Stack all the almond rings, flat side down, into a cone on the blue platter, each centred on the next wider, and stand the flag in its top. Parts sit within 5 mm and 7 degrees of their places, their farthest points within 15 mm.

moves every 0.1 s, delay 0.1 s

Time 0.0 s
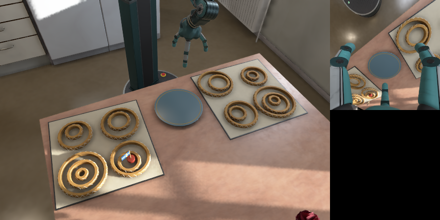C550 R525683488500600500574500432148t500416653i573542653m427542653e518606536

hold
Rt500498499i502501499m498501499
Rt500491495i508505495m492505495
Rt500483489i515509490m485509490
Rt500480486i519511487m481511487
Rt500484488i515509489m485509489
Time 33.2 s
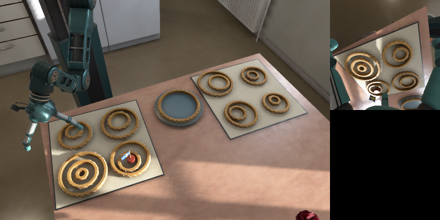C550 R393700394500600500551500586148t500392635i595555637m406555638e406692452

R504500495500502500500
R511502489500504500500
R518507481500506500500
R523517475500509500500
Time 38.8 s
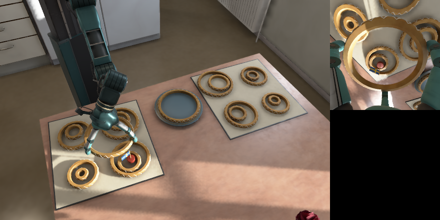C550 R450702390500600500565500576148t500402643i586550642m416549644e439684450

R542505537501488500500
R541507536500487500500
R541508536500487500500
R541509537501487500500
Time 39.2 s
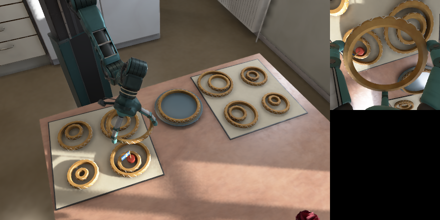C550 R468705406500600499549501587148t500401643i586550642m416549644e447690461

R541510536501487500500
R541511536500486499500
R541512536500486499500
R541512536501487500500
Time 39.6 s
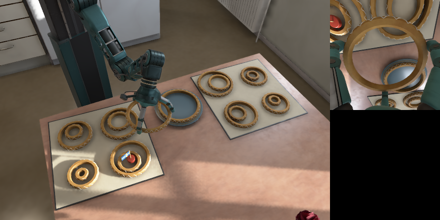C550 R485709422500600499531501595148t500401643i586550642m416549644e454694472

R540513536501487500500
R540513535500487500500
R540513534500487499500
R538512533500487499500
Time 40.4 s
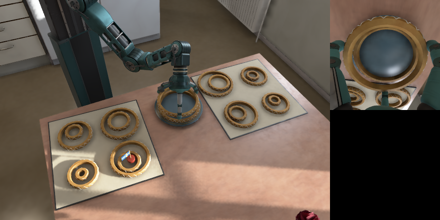C550 R515720448499600499497500600148t500401643i586550643m416549644e464696489

R502500502
Rm513493506
hold
hold
R499508500
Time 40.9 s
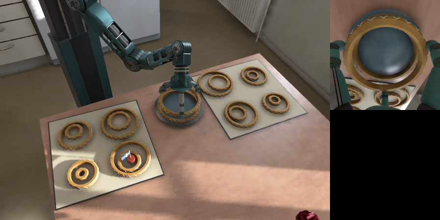C550 R516720449500600500496500600148t500401643i586550642m416548644e464696490

R498516499
R498517499
R499512500
R500506501
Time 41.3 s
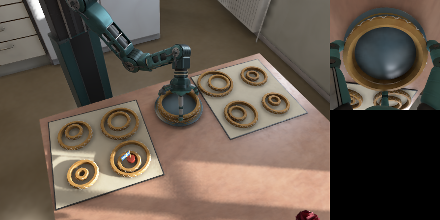C550 R516725449500600500497500600148t500401643i586550642m416548644e462698491

R500502501
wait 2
R500501500500500500500t500504502i494496504m509495505
Rt500501501i498499502m503498502
Rt500499500i501500500m499500500
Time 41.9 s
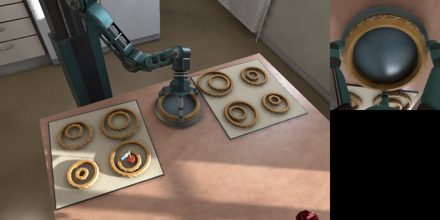C550 R516726449500600500496500600148t500401643i587550642m416548644e462699491

Rt500499499i501500499m499501499
Rt500498498i501501498m498501498
Rt500498497i502501498m498501498
Rt500495496i505503497m495503497
Rt500496497i504502498m495503497
Ri502501499m495503497
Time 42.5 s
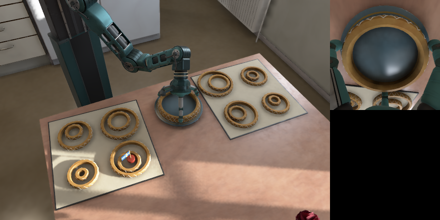C550 R516727449500600500497500600148t500397639i590552640m413550642e462699491

hold
hold
R500496499
R501490500
R505482503500498500500
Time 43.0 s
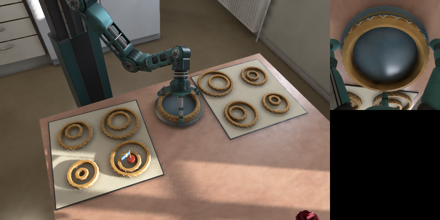C550 R516726449500600500496500600148t500394638i592553639m408553639e462699491

R511478509500496500500
R524481519500491500500
R536489529500487500500
R543495535500484500500
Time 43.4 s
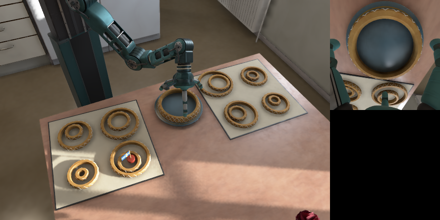C550 R521718453500600500490500599148t500394638i592553639m408553639e467695492

R544498537500484500500
R544500536500485499500
R545503536500485499500
R544507535500485499500
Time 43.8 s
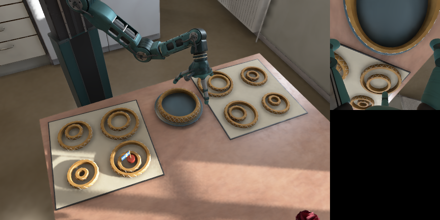C550 R539717469499600500467500595148t500394638i592553639m408553639e476688499

R543510535500486499500
R539511531500488499500
R532509526500491499500
R521506517500494499500
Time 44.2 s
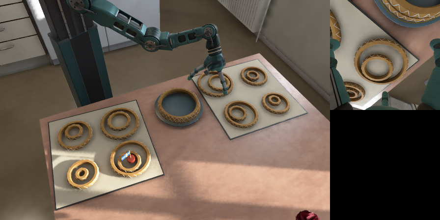C550 R557721483499600499449500586148t500394638i592553639m408553639e484677506

R511503508500497499500
R504501502
hold
hold
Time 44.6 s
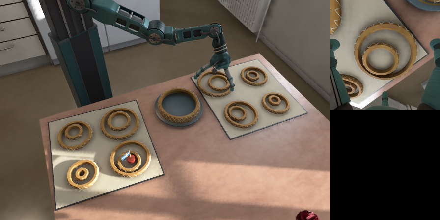C550 R563722488500600499444500583148t500394638i592553639m408553639e488672508

hold
hold
R499506499
R498512499
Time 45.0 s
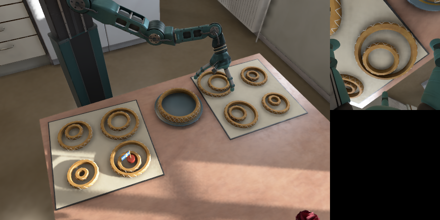C550 R563722488500600499444500583148t500394638i592553639m408553639e488672508

R498518499
R499521499
R500517500
R500510500
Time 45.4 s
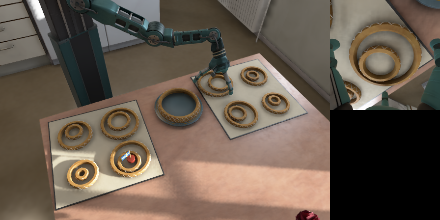C550 R562729488500600500444500583148t500394638i592553639m408553639e487674508

R500504500
hold
hold
Rt500504503i497498501m503498501
Rt500506505i495497503m505497503
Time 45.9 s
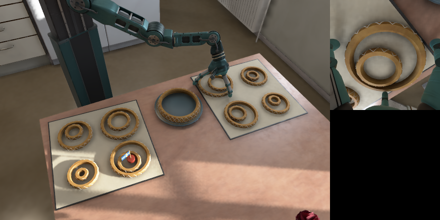C550 R562732488500600499444501583148t500394638i592553639m408553639e487674508

Ri495497503m505497503
Rt500504504i495497504m504497504
Rt500504503
Rt500504503i497498503m503498503
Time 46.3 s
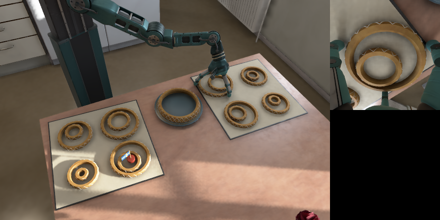C550 R562732488500600499444500583148t500400643i587550642m414550642e487674508

Rt500505503i497498503m505497504
Rt500504503i496498503m505497504
Rt500500499i499499501m502499501
Rt500503501i494497503m506497503
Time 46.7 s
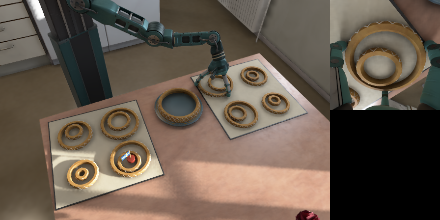C550 R562732488500600500444501583148t500404646i584549645m416549645e487674508

Rt500507503i489494505m511494505
Rt500510504i486492506m514492506
hold
Ri488493506
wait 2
R500497500
R499491499501500500500
R494480495501501500500
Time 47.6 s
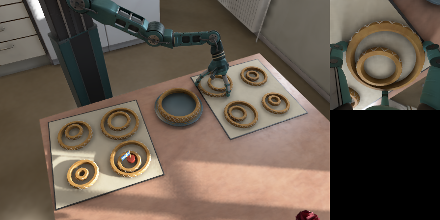C550 R562732488500600500444500583148t500406646i582547646m417548645e487674508

R487471488500503500500
R476467480500505500500
R466469473500507500500
R459477468500508500500m513492507
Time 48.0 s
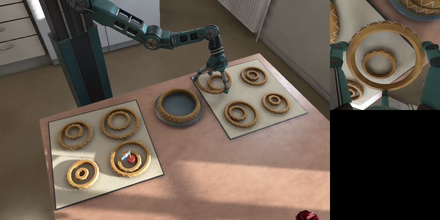C550 R557721483500600500447500585148t500407646i582547646m417548645e484678505

R456485465500509501500
R455493463500510501500
R455499463500510501500i490495504
R455502463500511501500
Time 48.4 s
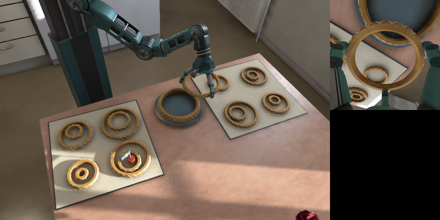C550 R539714469501600500459500591148t500407646i581547646m417548646e475688498

R456503464500511501500
R461504469500510501500
R468503475500509501500
R480502483500506501500
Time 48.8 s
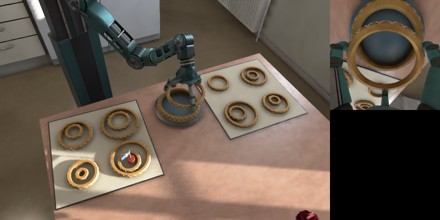C550 R521715454500600500473500596148t500407646i582547646m417548646e466695491

R489501491500503500500
hold
hold
R500500500499500501500
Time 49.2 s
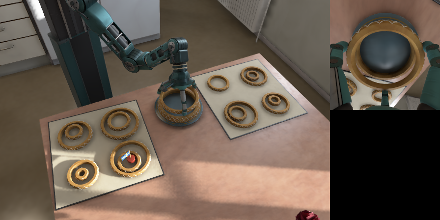C550 R515716449501600501479500598148t500407646i581547646m417548646e463697489

hold
R500499500i490495505
Ri490496505
Ri490496505
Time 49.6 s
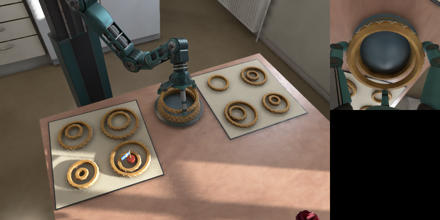C550 R515716449500600500479500598148t500407646i582547646m417548646e463697489

R500504500t499507503i489496505
R501512500t499507503i489496505
R500516500t499507503i489496505
R500514500t499507503i489496505
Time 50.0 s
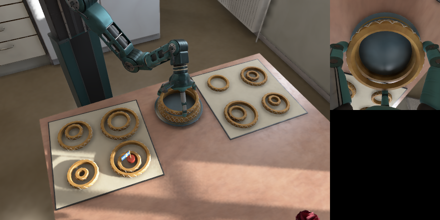C550 R515719449500600500479500598148t500407646i582547646m417548646e463698490

R500509500t499507503i489496505
Rt499507503i489496505
Rt499507503i489496505
Rt499507503i489496505
Rt499507503i489496505
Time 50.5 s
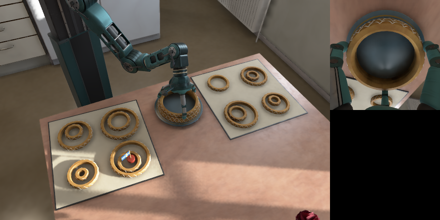C550 R515722449500600500479500598148t500406646i582548645m417548645e461699490

Rt500503501i494498502m507496503
Rt500500499i499500500m500500501
Rt500499499i501500499m499500499
R500500500t500498499i501501499m499501499
Rt500498499i502501499m499501499
Rt500497498i502501498m498501498
Rt500497497i503502497m497502497
Rt500497498i502501498
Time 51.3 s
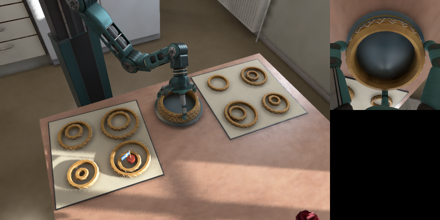C550 R515722449500600500479500598148t500403644i585549644m415549644e461699490

Rt500497498
Ri501501499
R500498500
R500495500t500499500
R498488499
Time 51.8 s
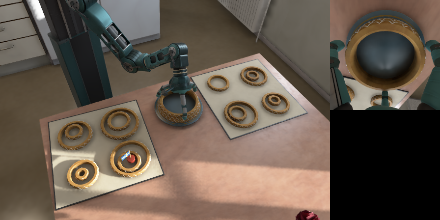C550 R515722449500600500479500598148t500400641i587550642m412551642e461699490

R493481498
R482479494501501500500
R466484487501502500500
R453491483500503500500
